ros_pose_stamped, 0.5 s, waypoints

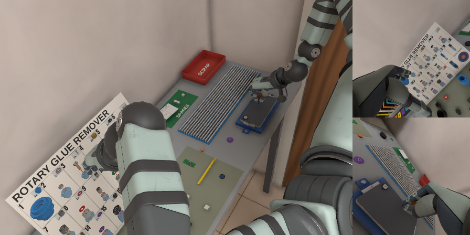R 381 -318 66, 9 -5 -99, 100 -1 9, 0, tips 12 32 104, 19 39 105, 5 46 106, -8 36 47. L 468 293 324, 0 0 -100, -100 0 0, 81, tips 13 10 103, 18 -89 104, 3 -89 105, -11 -90 102. Base. Camera 90 513 879, 45 -54 -71, -83 -54 -11
right_pose: {position: {x: 0.3807, y: -0.3178, z: 0.0662}, orientation: {x: 0.711, y: 0.701, z: 0.016, w: 0.049}}
right_gripper: {position: 0.0000}
right_thumb: {thumb_x: 0.0123, thumb_y: 0.0323, thumb_z: 0.1043}
right_index: {index_x: 0.0195, index_y: 0.0392, index_z: 0.1045}
right_middle: {middle_x: 0.0054, middle_y: 0.0458, middle_z: 0.1058}
right_ring: {ring_x: -0.0084, ring_y: 0.0358, ring_z: 0.0468}
left_pose: {position: {x: 0.4677, y: 0.2926, z: 0.3243}, orientation: {x: 0.707, y: -0.707, z: -0.001, w: 0.000}}
left_gripper: {position: 0.0806}
left_thumb: {thumb_x: 0.0126, thumb_y: 0.0103, thumb_z: 0.1033}
left_index: {index_x: 0.0177, index_y: -0.0890, index_z: 0.1043}
left_middle: {middle_x: 0.0034, middle_y: -0.0895, middle_z: 0.1053}
left_ring: {ring_x: -0.0106, ring_y: -0.0901, ring_z: 0.1021}
base: {forward: 0.0000, left: 0.0000, turn_left: 0.000}

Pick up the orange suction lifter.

right_pose: {position: {x: 0.3797, y: -0.3183, z: 0.0628}, orientation: {x: 0.711, y: 0.701, z: 0.015, w: 0.048}}
right_thumb: {thumb_x: 0.0120, thumb_y: 0.0425, thumb_z: 0.1006}
right_index: {index_x: 0.0197, index_y: 0.0403, index_z: 0.1046}
right_middle: {middle_x: 0.0044, middle_y: 0.0378, middle_z: 0.1018}
right_ring: {ring_x: -0.0083, ring_y: 0.0354, ring_z: 0.0470}
left_pose: {position: {x: 0.4678, y: 0.2926, z: 0.3242}, orientation: {x: 0.707, y: -0.707, z: -0.002, w: 0.000}}
base: {forward: 0.0001, left: -0.0002, turn_left: 0.000}
